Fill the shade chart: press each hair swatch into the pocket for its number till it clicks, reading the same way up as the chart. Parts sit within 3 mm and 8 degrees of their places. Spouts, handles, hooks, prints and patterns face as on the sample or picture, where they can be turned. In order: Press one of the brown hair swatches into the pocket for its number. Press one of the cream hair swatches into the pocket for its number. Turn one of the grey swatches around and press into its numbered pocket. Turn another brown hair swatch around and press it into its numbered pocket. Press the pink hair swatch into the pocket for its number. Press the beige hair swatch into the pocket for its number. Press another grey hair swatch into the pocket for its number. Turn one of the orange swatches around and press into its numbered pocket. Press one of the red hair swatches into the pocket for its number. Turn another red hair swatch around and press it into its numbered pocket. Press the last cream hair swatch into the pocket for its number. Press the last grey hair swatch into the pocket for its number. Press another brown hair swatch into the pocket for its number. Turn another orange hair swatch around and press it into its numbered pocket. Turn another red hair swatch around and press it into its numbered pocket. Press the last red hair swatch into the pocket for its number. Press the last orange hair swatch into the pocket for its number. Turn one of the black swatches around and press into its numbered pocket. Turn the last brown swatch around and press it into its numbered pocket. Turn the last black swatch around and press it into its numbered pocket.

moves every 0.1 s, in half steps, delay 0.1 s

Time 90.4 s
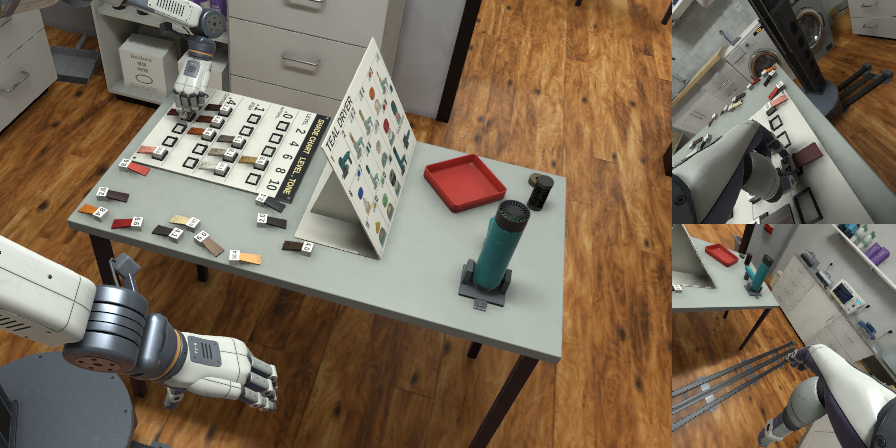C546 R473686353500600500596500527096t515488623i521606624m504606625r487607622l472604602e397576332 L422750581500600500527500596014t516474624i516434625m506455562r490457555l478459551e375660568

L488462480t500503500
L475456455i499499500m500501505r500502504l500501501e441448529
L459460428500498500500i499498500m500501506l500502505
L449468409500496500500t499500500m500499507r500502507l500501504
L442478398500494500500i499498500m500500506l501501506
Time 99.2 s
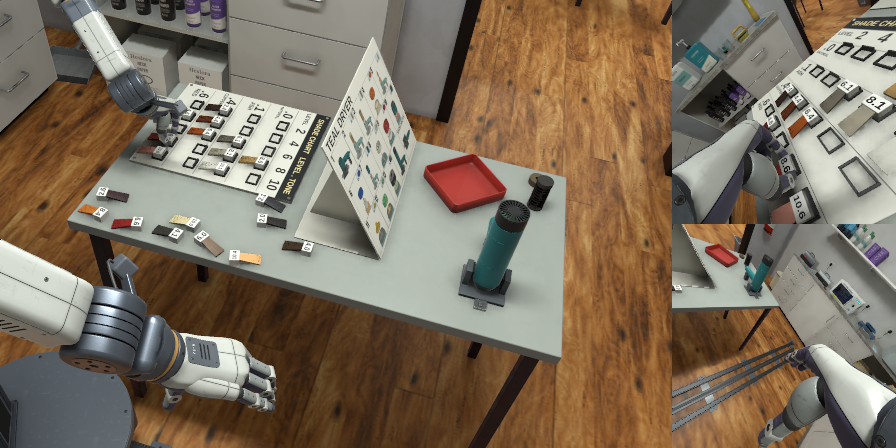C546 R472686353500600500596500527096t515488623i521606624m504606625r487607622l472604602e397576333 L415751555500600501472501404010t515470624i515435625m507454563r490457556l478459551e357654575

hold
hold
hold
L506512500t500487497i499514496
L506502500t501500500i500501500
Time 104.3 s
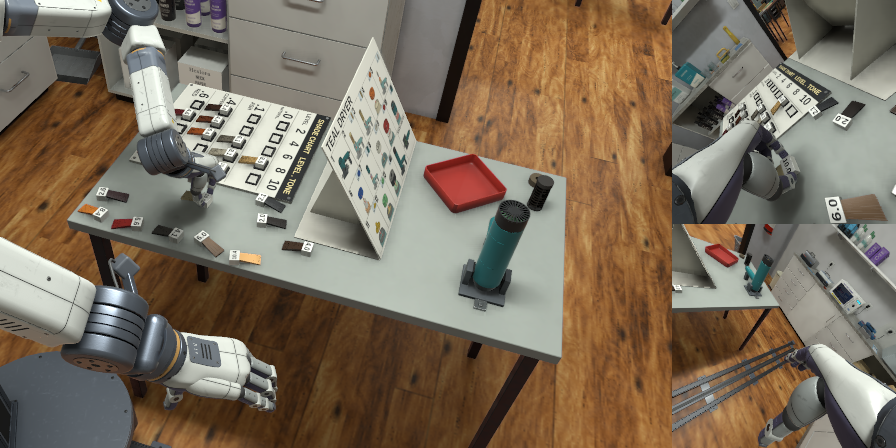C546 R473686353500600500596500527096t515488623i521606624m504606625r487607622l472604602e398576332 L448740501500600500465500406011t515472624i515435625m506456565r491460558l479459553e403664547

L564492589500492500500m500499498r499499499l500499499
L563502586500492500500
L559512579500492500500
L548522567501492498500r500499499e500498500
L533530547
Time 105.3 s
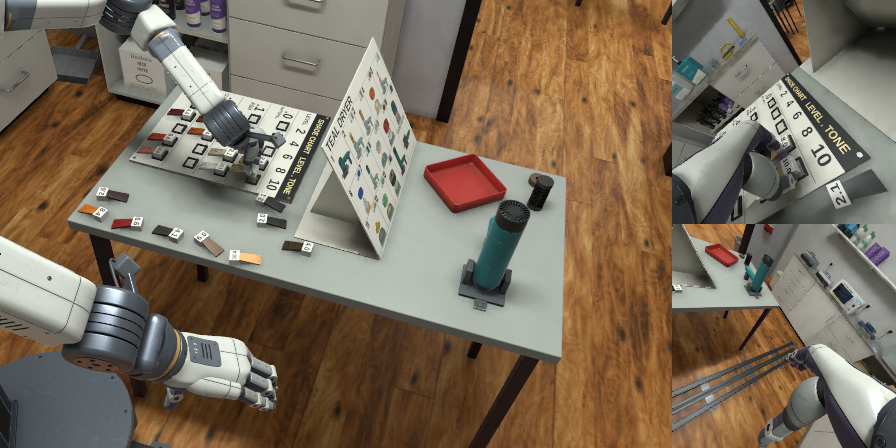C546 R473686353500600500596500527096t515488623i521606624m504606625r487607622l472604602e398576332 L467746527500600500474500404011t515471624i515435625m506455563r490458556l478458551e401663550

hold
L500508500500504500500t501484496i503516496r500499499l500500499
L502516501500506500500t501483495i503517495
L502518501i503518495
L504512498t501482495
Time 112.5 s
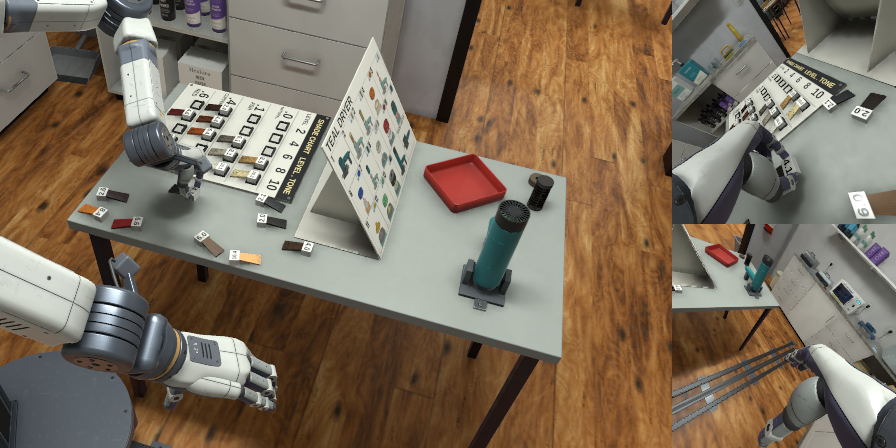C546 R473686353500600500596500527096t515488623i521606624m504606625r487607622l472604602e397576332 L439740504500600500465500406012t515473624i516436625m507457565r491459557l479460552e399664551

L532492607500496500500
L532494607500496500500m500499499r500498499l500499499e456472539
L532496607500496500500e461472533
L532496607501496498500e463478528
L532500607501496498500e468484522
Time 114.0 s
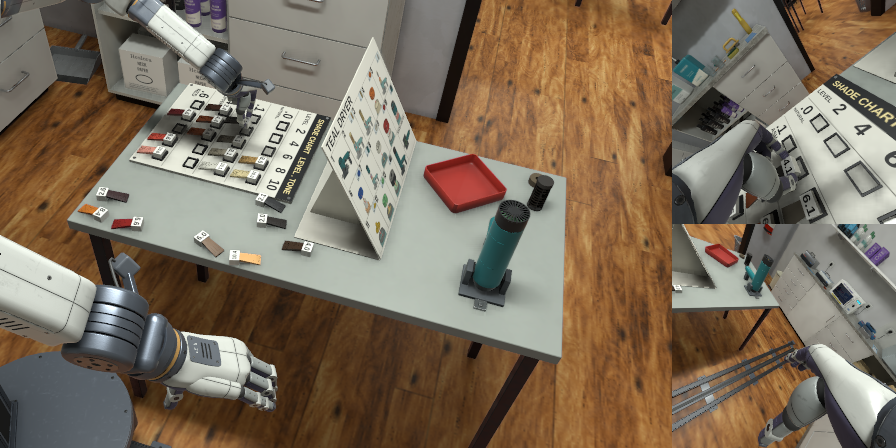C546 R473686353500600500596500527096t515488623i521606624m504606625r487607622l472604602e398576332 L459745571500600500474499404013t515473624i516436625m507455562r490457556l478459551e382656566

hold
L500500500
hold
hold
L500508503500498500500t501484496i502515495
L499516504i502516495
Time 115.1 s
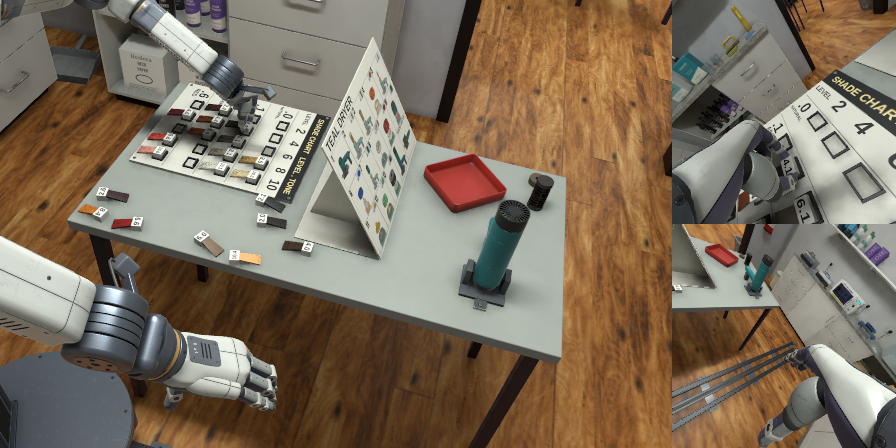C546 R473686353500600500596500527096t515488623i521606624m504606625r487607622l472604602e398576332 L460749572500600500475500403012t515473624i516437625m507455562r490457556l478459551e383658564

L500504494
L501506498
L499508502
hold
hold
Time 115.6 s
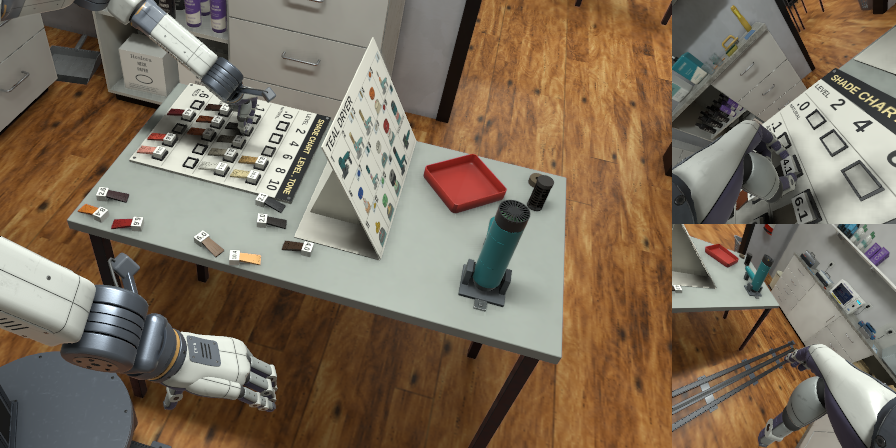C546 R473686353500600500596500527096t515488623i521606624m504606625r487607622l472604602e398576332 L459750571500600500474500403012t515473624i516436625m507455562r490457556l478459551e383659564

hold
L500514500t503480494i502520493
L500524500t503475492i503524491e508506494
L498528499t504474491i504524490
L497528500i504525490
Lt504475492
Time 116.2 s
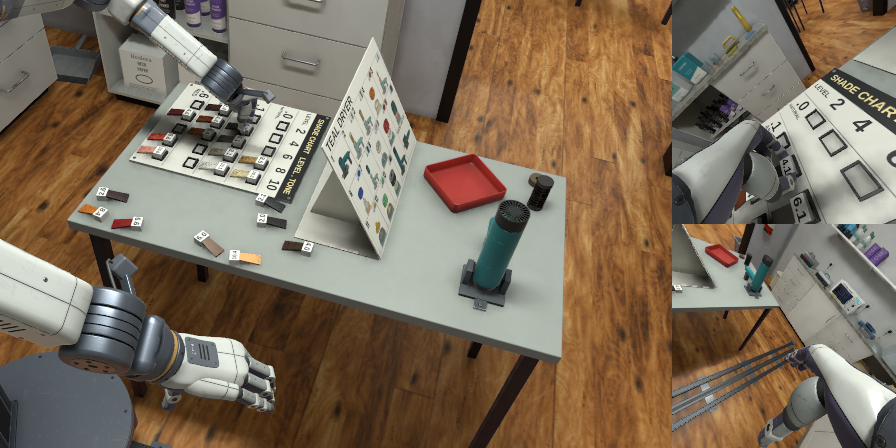C546 R472686352500600500596500527096t515488623i521606624m504606625r487607622l472604602e398576332 L459751571501600500475501403011t514472624i516437625m507455562r490457556l478459551e384659564

L500528500
hold
hold
L499514502t503481494i503520493
L499504502t501494499i501507499
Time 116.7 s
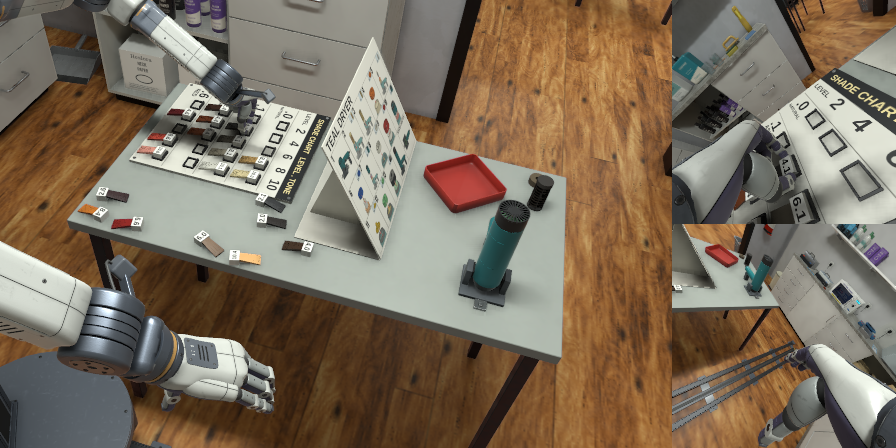C546 R472686352500600500596500527096t515488623i521606624m504606625r487607622l472604602e398576332 L460751571501600500475501403011t514472623i515436625m507455562r490457556l478459551e384659564

L499502502t500501500i500499500
L499498502t500503500i500497500
L499486502t500504500i500495500
L500474497
L504464474500500497500i500497500m500501502r500501501l500501501
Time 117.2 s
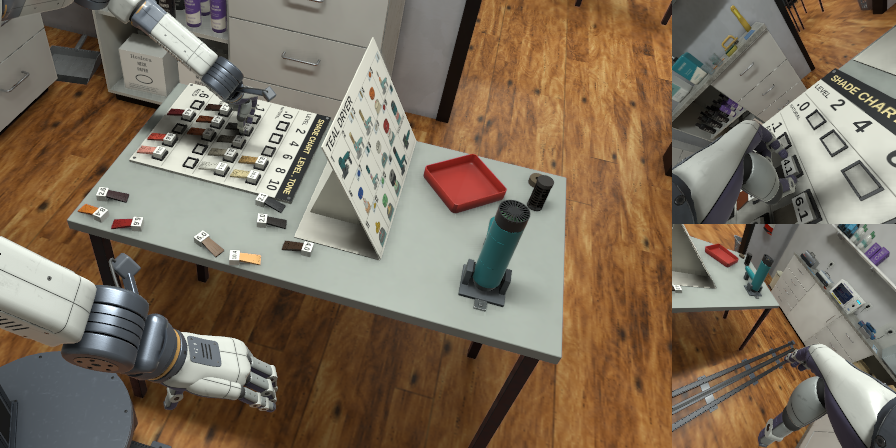C546 R473686353500600500596500527096t515488623i521606624m504606625r487607622l472604602e398576332 L459749571500600500474500403017t514476624i515432625m507455562r490457556l478459551e383659564

L507464446t501501500i500498500m500501506r500501502l501503503e508484499
L515470415500498494500r500502506l501502505e522488490
L519478395498498493500i500499500m500500506r500501504e531498482
L521482383497498492500t501501501i500499500m500500506r500503504l500500503e541504474
L523486383498498493500r500502503e546506468
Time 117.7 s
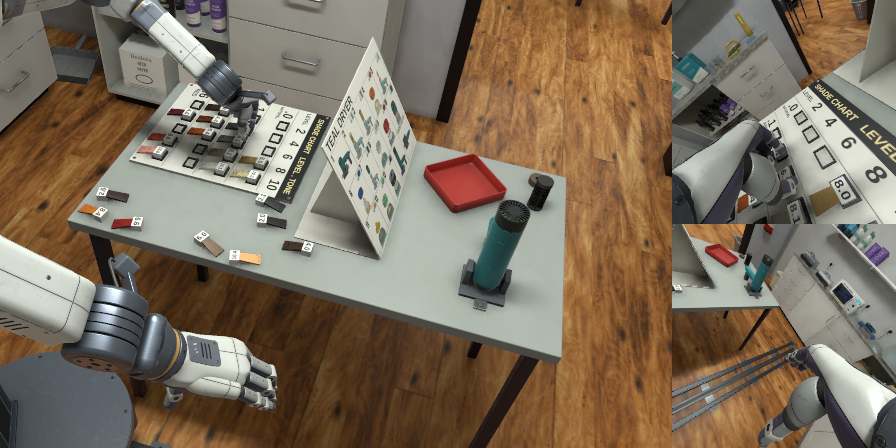C546 R473686353500600500596500527096t515488623i521606624m504606625r487607622l472604602e398576332 L462741553504600499475500403019t514477624i515429625m507456569r490459561l479461556e386656563

L527490386499500492500m500501503r500501503l500500502e549514461
L529492386497500492500m500500502r500500502e552518455
L534494387497498492500l500500502e555516447
L538496388498498493500r500500502e560514439
L544498390499500492500l500500502e557520433
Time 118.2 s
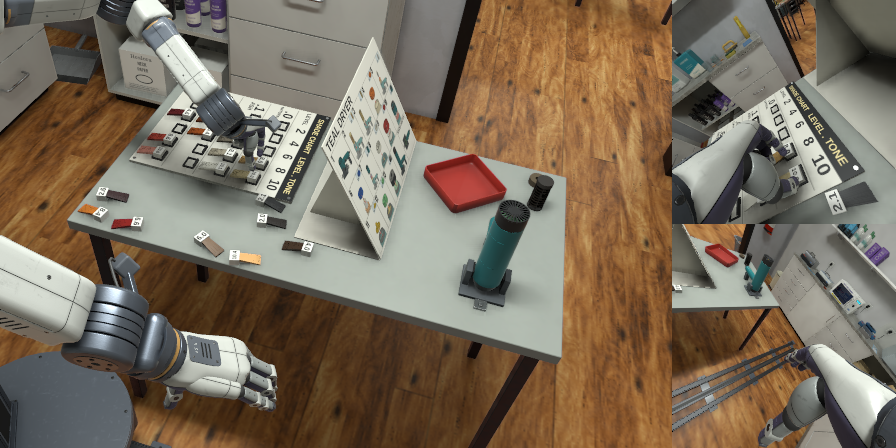C546 R473686353500600500596500527096t515488623i521606624m504606625r487607622l472604602e398576333 L470739524512599497476500403020t515478625i515429625m507456574r490461564l478461558e399659553

L547500390498500490500r500499501e558518426
L551500394497498492500r500499501
L554502396497498492500
L559504398498500493500
L559508400499500492500e542516402
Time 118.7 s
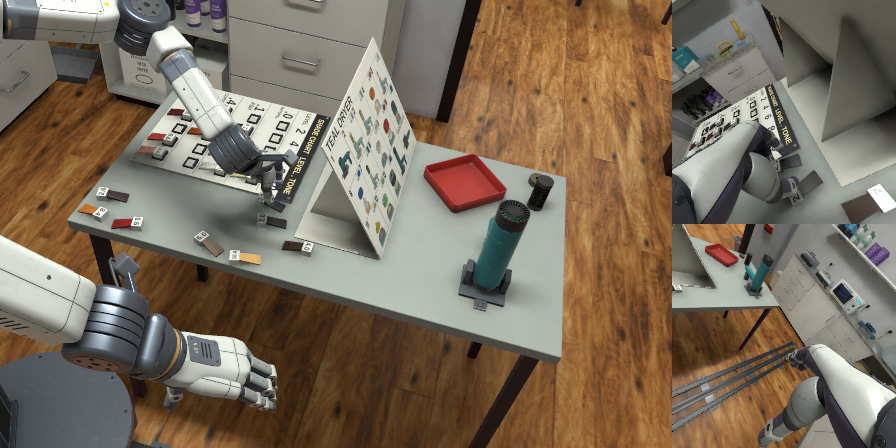C546 R473686353500600500596500527096t515488623i521606624m504606625r487607622l472604602e397576333 L483739498519598495477500403021t515478625i515429625m507456574r490460566l478461560e413664534

L557510409499500492500e535512404
L549512424499498492500e524512413
L539514442498500493500
L528514458498500496500
L516514475
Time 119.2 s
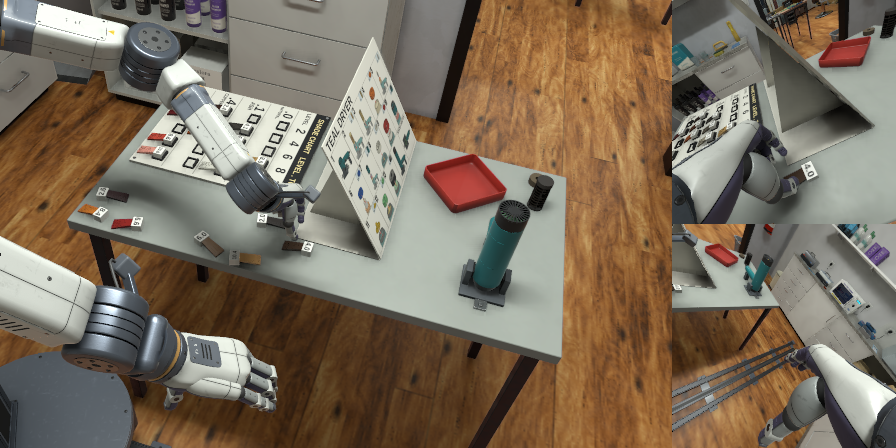C546 R473686353500600500596500527096t515488623i521606624m504606625r487607622l472604602e398576333 L496742478524597495478500403021t515478625i515429625m507456574r490460566l478461560e421668511

L508512488
L503508497
Le497508500
hold
hold
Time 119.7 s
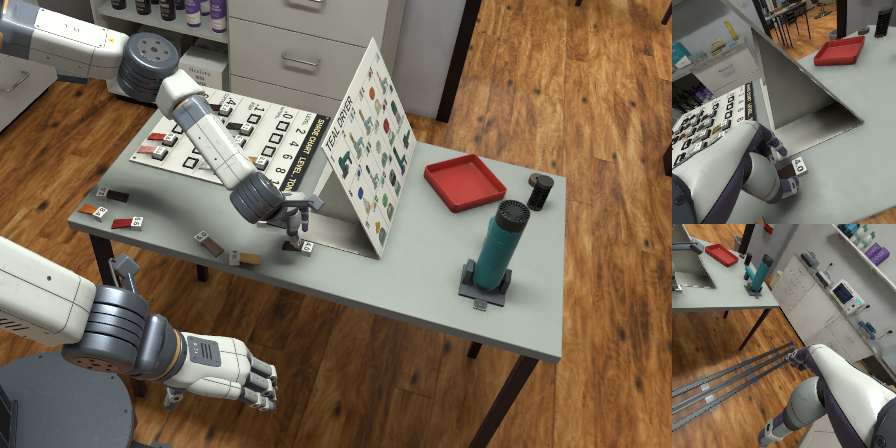C546 R473686353500600500596500527096t515488623i521606624m504606625r487607622l472604602e397576332 L497744475525597494478500403021t515478625i515429625m507456574r490460566l478461560e422670506

hold
L511518502e495518485
L522534505e491534471
L519544503e486540467
L511536502t500494500i500505500e487534473
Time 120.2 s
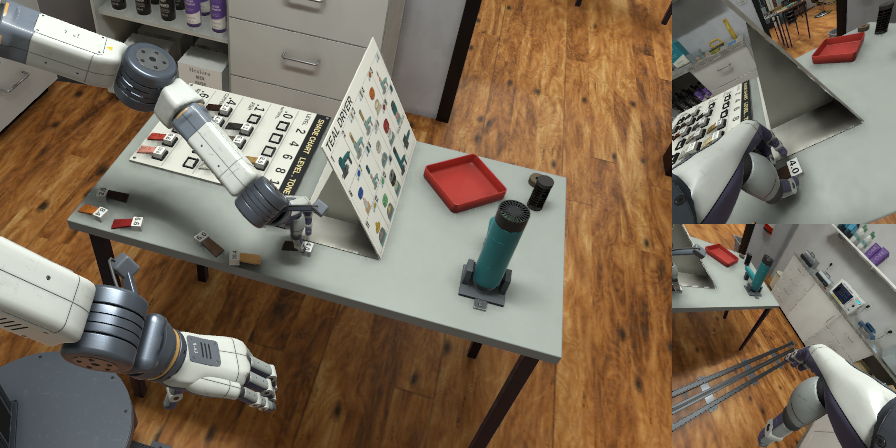C546 R473686353500600500596500527096t515488623i521606624m504606625r487607622l472604602e397576332 L500748476525597494478500402021t515478625i515429625m507456574r490460566l478461560e421674503

L504524501500500497500
L502512501t500494500i500505500
L500504500t500494500i500505500
Lt500499500i500501500
Lt500495499i500505499r500500499l501500499
Lt501490497i502510497m500500497r500500497l501500497
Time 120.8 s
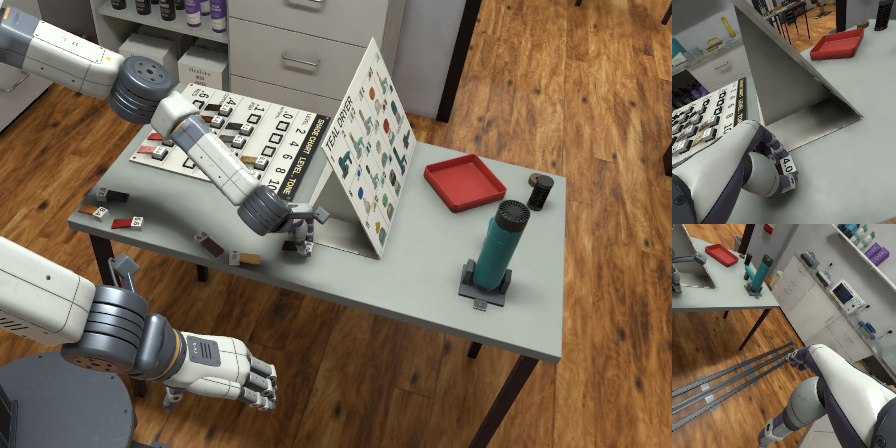C546 R473686353500600500596500527096t515488623i521606624m504606625r487607622l472604602e398576332 L501752476526596494478500403012t515472625i515433626m507456574r490460566l478461560e419678499

L500500500t501487496i502513496
L500496500m500500497r500500497
L500484500t501486496i502513496m500500497r500500497l501500497
L499470504m500500497
L489460519m500500497r500500497
L476458543m500500497r500500497l500500498
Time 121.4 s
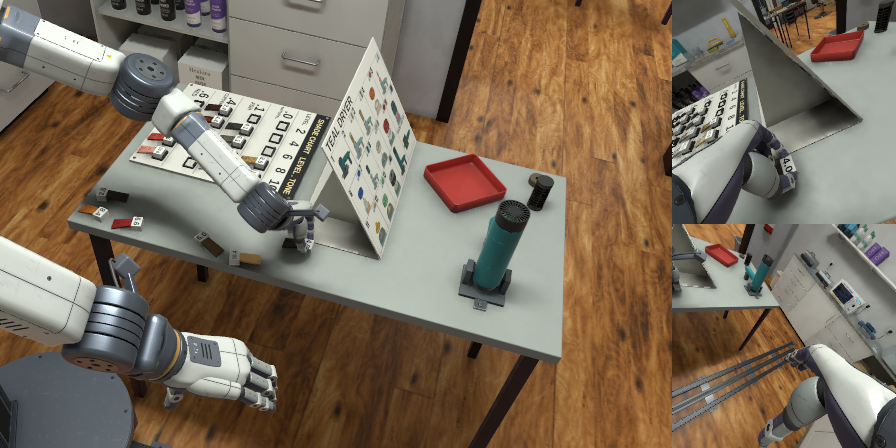C546 R473686353500600500596500527096t515488623i521606624m504606625r487607622l472604602e398576332 L501749476526596494478500403011t515471624i516435625m507456569r491460561l479461555e419677501

L464464569
L457472587500502500500m500500497r499499497l500500498e473484609
L454478597e465480612
L454482597i501513497m500500497l500499499e458480604
L455486599500502503500
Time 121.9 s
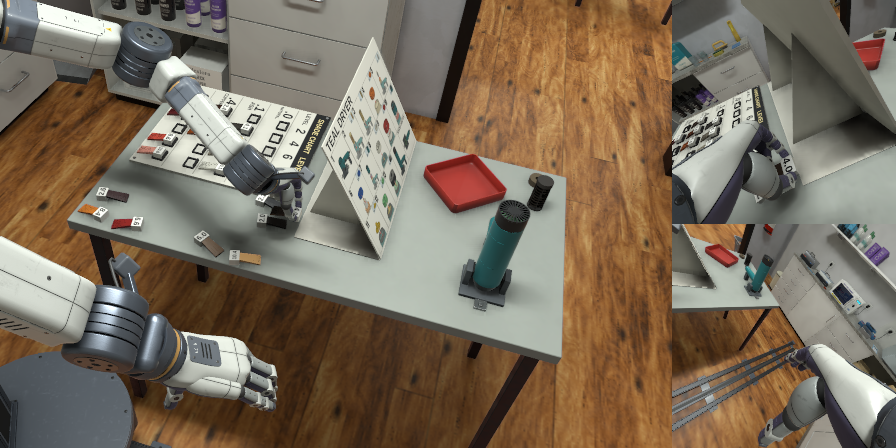C546 R473686353500600500596500527096t515488623i521606624m504606625r487607622l472604602e398576332 L492741493526596494477500403011t515471624i516435625m507456565r490460558l479461552e414674525

L460490600
L465492602m500499499r500498499l500499499
L468494605500502500500e446480575
L474496607e446476569
L479498608e446478560
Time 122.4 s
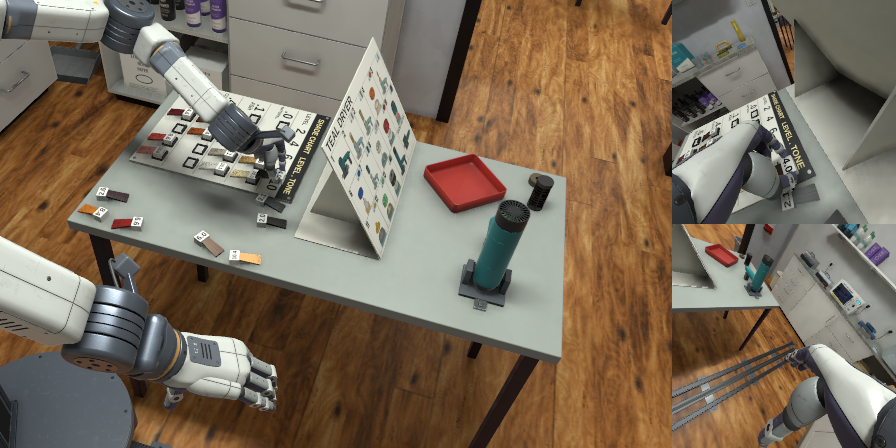C546 R473686353500600500596500527096t515488623i521606624m504606625r487607622l472604602e397576332 L482738519525597494476500403011t515471624i515434626m507455563r490458556l478459551e401670547

L484500608e450482549
L487504610e452484543
L491508608500502500500e456490536
L496512607e461488530
L496516597
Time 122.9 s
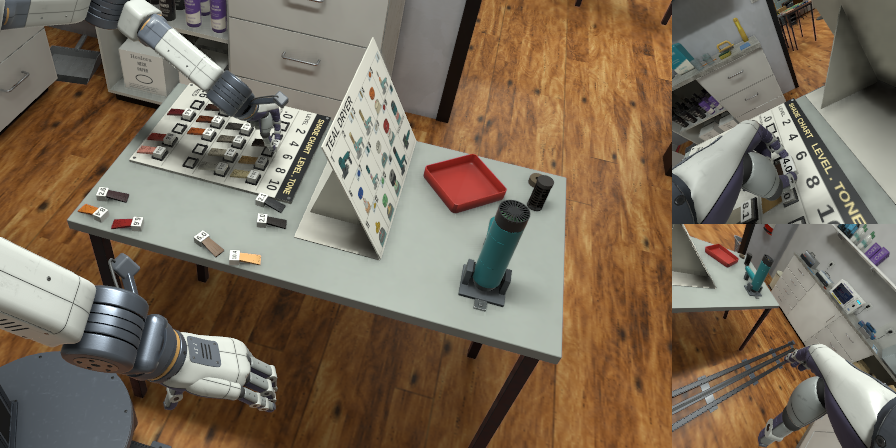C546 R473686353500600500596500527096t515488623i521606624m504606625r487607622l472604602e398576332 L478739546525597494475500403011t515471624i515434626m507455563r490458556l478459551e389665559

L498518585
L499524562
L500526543
L500522521
L501516508500502500500
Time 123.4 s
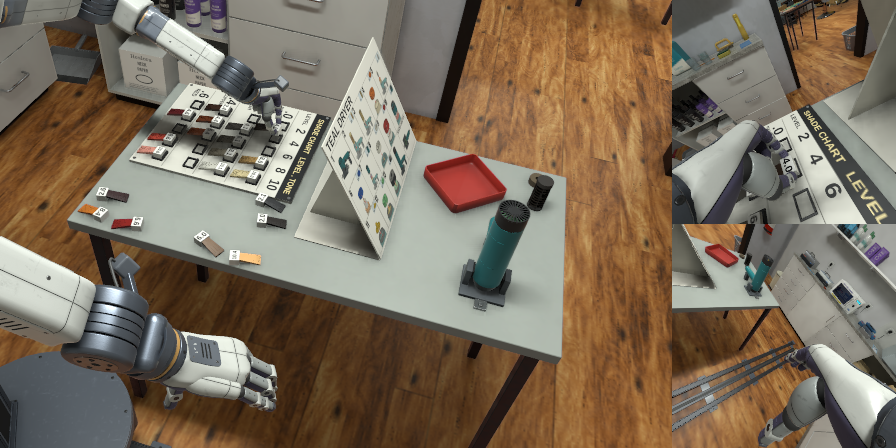C546 R473686353500600500596500527096t515488623i521606624m504606625r487607622l472604602e397576332 L478744565525597493474500403011t515471624i515434626m507455563r490458556l478459551e384666562

hold
hold
hold
L497508500t501485496i502516495r500499499l500499500
L497516500t502483495i503517494
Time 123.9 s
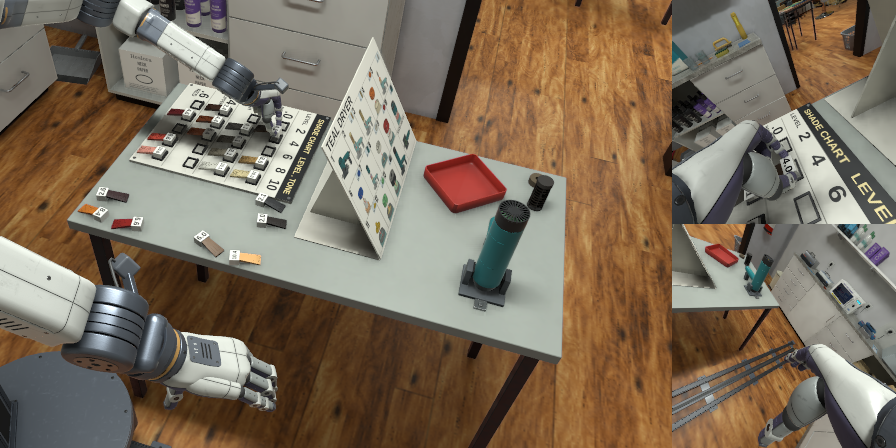C546 R473686353500600500596500527096t515488623i521606624m504606625r487607622l472604602e397576332 L478746566525597493473500404011t515471624i515434626m507455563r490458556l478459551e384667561

L500518500
L504512498t502482495
L503506497
L501502496
L500502494
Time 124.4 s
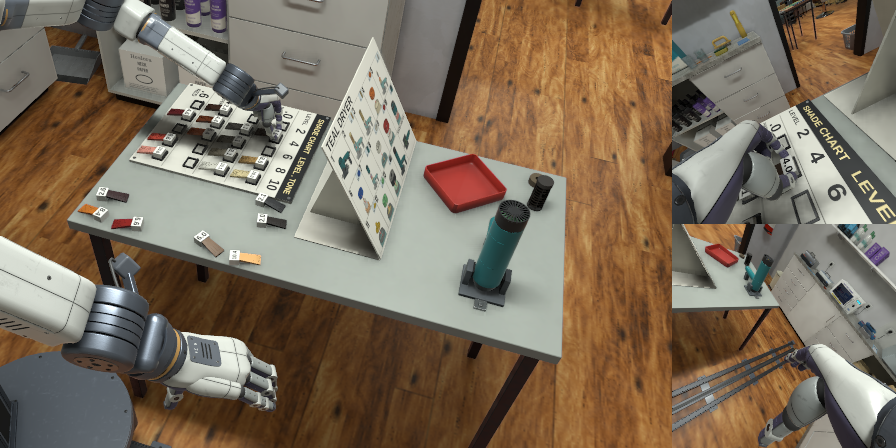C546 R473686353500600500596500527096t515488623i521606624m504606625r487607622l472604602e397576332 L478749566525597493474500404011t515471624i516435625m507455563r490457556l478458551e385668560

L500504494
L500506497
L500508500
L499508502
hold
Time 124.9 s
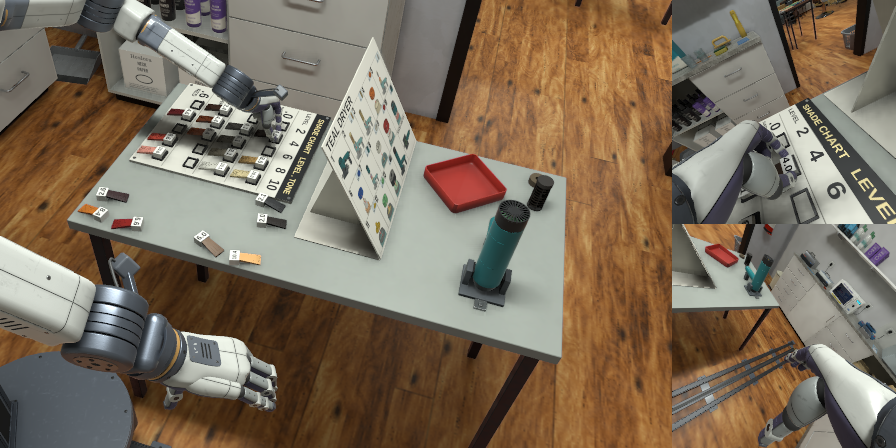C546 R473686353500600500596500527096t515488623i521606624m504606625r487607622l472604602e397576332 L478750566525597493474500404010t515470624i516434625m507455563r490457556l478458551e385669560

hold
hold
L500514500t502477492i503525491
L500524500t503476491i504526490
L497528500t503475491i504526490
L497530500
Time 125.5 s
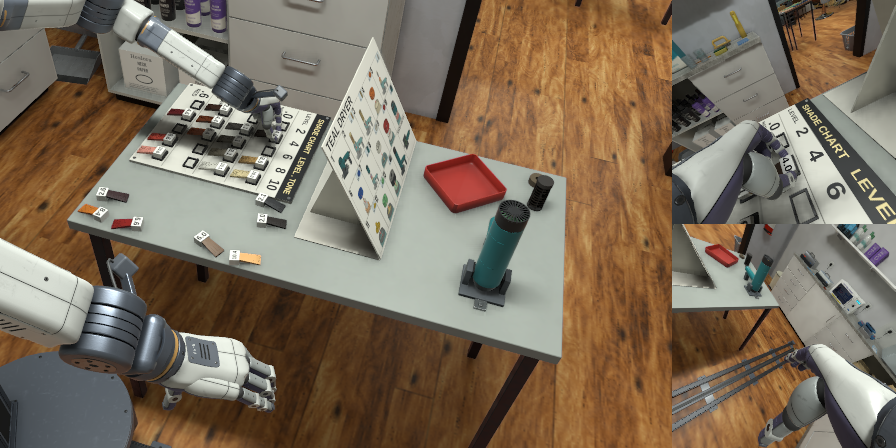C546 R472686353500600500596500527096t515488623i521606624m504606625r487607622l472604602e398576332 L478751566526596494474501404010t516470624i517434625m507455563r490457556l478458551e385669560

L500530500
hold
hold
L498514499t501481494i503520494e504496498
L500504500t500493498i501507498
L500500500t500501500i500499500
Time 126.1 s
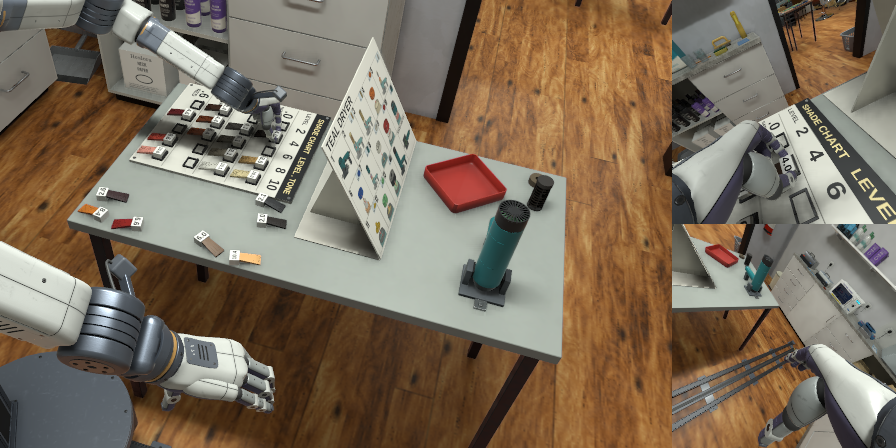C546 R472686353500600500596500527096t515488623i521606624m504606625r487607622l472604602e398576332 L478751566526596493473501404010t515470624i515434625m507455563r490457556l478458551e385669560

L500498500t500503500i500497500
L499486502t501504500i500496500
L498474496
L495464475502498501500
L493464447502494504500t500503500i500501500m500501505r500502504l501502503
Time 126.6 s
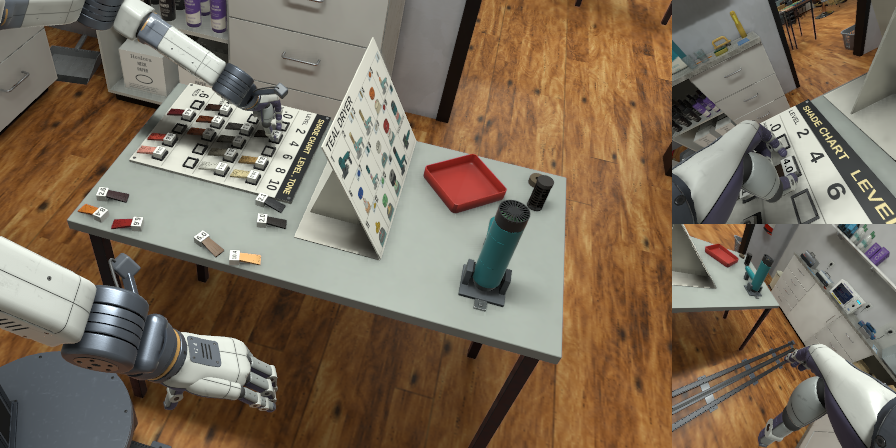C546 R473686353500600500596500527096t515488623i521606624m504606625r487607622l472604602e398576332 L478748565525597493474500404016t515474624i515430625m507455563r490457556l478458551e384667561

L489468417502492507500i500500501m500501506l500501503e521490491
L488474397501490508500t499503500m500500506r500502507l500501504e531496482
L485482385501490508500i500499500m499500506l500501502e539504473
L484486384501490508500t500501500m499500505r500500504l501502504e543510465
L484490384502490510500m500501504r500500502e548514457
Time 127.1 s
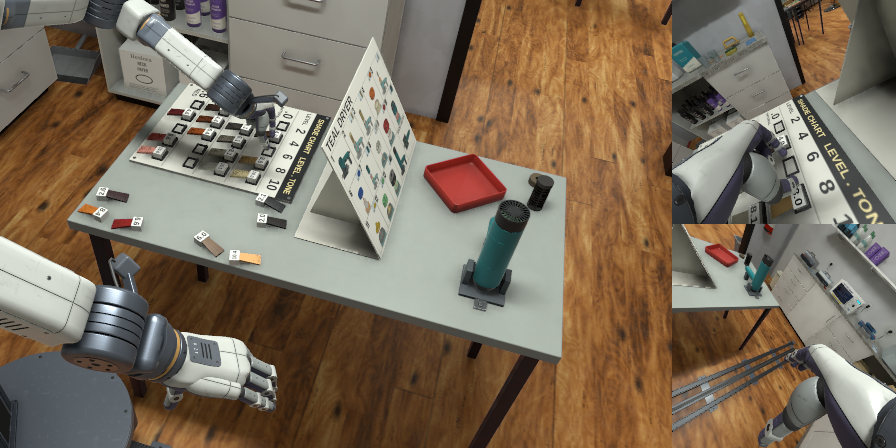C546 R473686353500600500596500527096t515488623i521606624m504606625r487607622l472604602e398576333 L475741545521598496480500402020t515477624i515429626m507456569r490459562l478460555e390666558

L484490386502490510500m500500502r500500502l501501503e550514451
L484494386501490508500m500500502r500500502e551516446
L485494385501488508500l500500502e552518439
L485496385501488508500e550520432
L485498385499490510500e548522425
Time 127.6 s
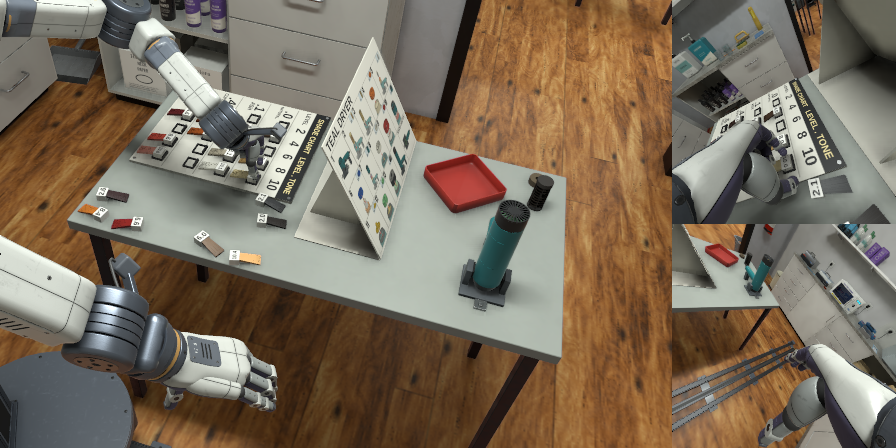C546 R473686353500600500596500527096t515488623i521606624m504606625r487607622l472604602e397576333 L470738516514599499489500401020t515477624i515428625m506457574r490459565l479461559e402670546

L484500386499490510500e543524421
L484502386499490510500e542524414
L484504386501490508500e538522409
L484506389501490508500e533520409
L485510398501490508500e526520411
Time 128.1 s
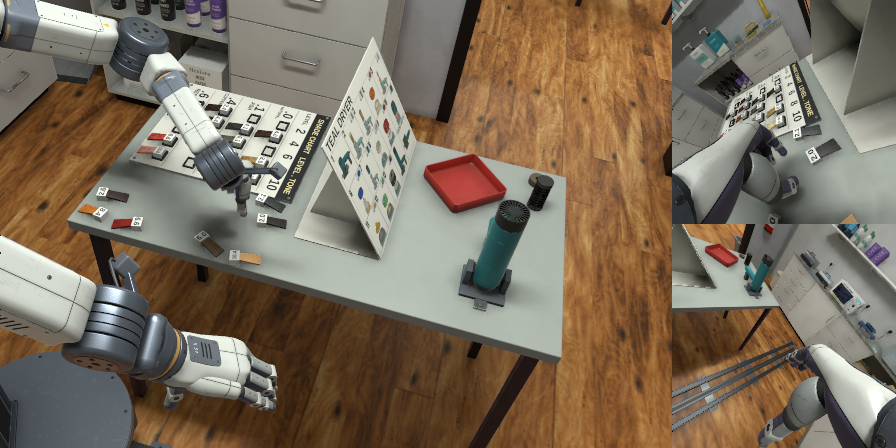C546 R473686353500600500596500527096t515488623i521606624m504606625r487607622l472604602e398576333 L466738488506600500498500400020t515477624i515428625m506457574r490459566l479461560e413675526

L487512410499492507500
L492514430499494504500
L493516449499496504500
L495514472
L499512486499498502500
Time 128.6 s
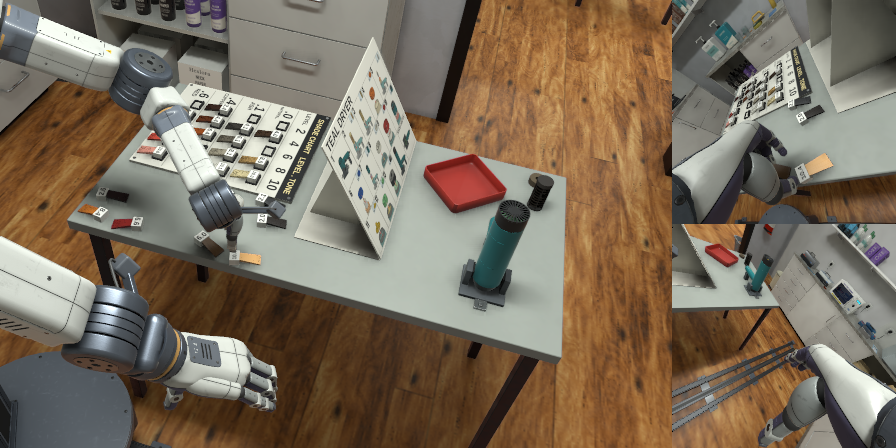C546 R473686353500600500596500527096t515488623i521606624m504606625r487607622l472604602e398576333 L463741467501600500505500400020t515477624i515428625m506457574r490459566l479461560e417680507

L500508497
L500504500500500500500
hold
L500500500
hold
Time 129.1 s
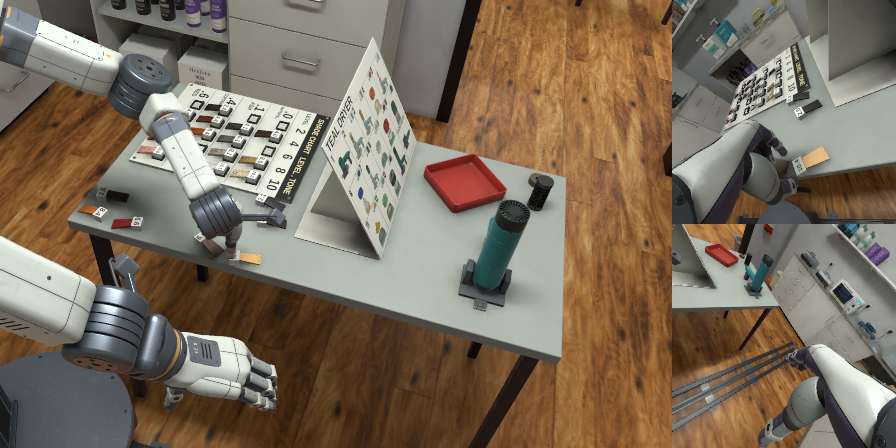C546 R473686353500600500596500527096t515488623i521606624m504606625r487607622l472604602e398576332 L463743465500600500506500400020t515477624i515428625m506457574r490459566l479461560e417681505

L502510501
L505528507
L505542510
L505544507
L500532503
L500516500e491516495
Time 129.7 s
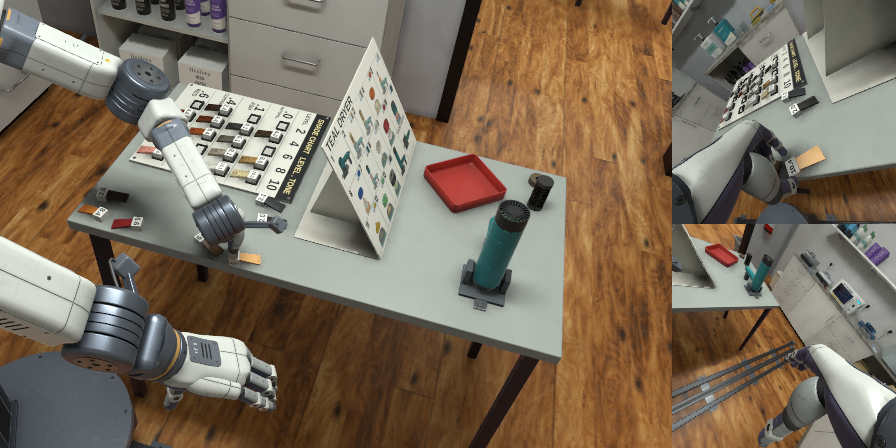C546 R473686353500600500596500527096t515488623i521606624m504606625r487607622l472604602e398576332 L463750467500600500506500400020t515477624i515428625m506457574r490459566l479461560e415683504

Le487522497
L500500500t500496500i500505500
L499502502
hold
L500504500t500497500i500505500
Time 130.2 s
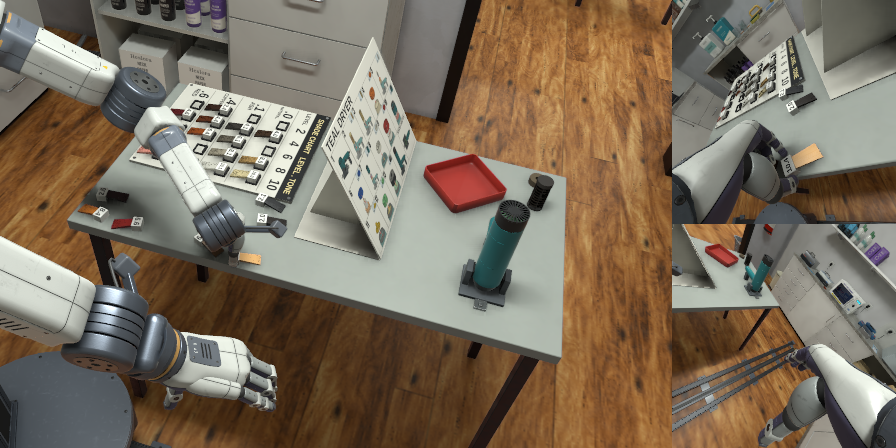C546 R473686353500600500596500527096t515488623i521606624m504606625r487607622l472604602e397576332 L463752467500600500506500400016t515475624i515431625m506457574r490459566l479461560e413687503

L500502500t500497500i500505500
L500500500t500497500i500502500
Li501504499
Lt500492498i501508497m500500497r500500498l501499498
L500494500t501488497i502513496r500500497e494508500
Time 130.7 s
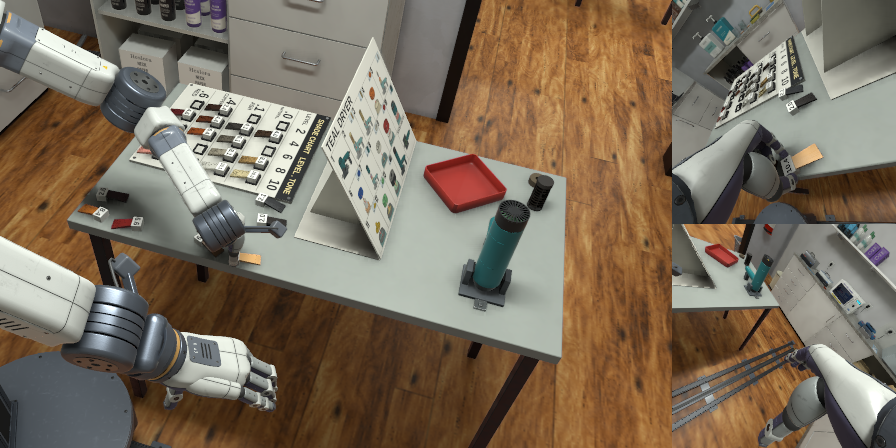C546 R473686353500600500596500527096t515488623i521606624m504606625r487607622l472604602e397576333 L463752467500600500505500400013t515473624i515434626m506457574r490459566l479461560e413687503

L500478500m500500497l501500497e493508502
L498466506500510500500t501487497m500500497r500500497l501500497
L492460519500528500500m500500497r500500497
L484464534500548500500m500500497l500500498
L478472547500564500500m500500497r500500497l500500498
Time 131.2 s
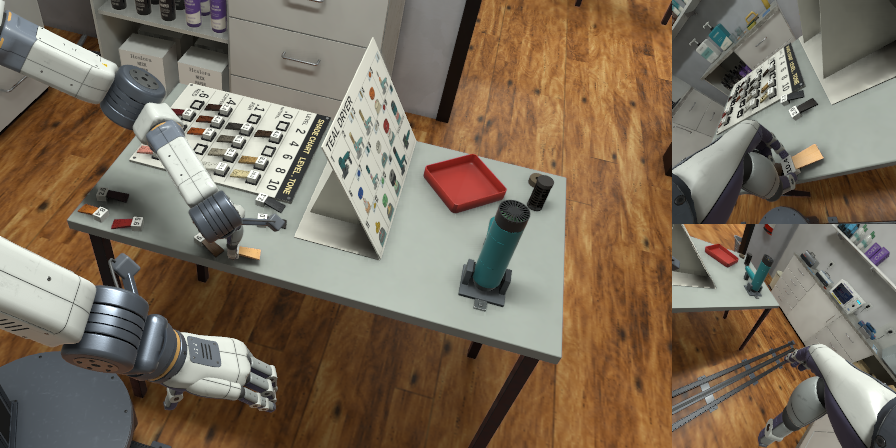C546 R473686353500600500596500527096t515488623i521606624m504606625r487607622l472604602e398576332 L463746468500600500497500400011t515472624i515435625m506456570r490459562l480461556e412687507

L474480554500572500500e479462614
L473482556500576500500m500500497r500499497l500499498
L472486555500578500500
L473488553500578500500m500500497r499499498l500499498
L472490555500578500500e443444607
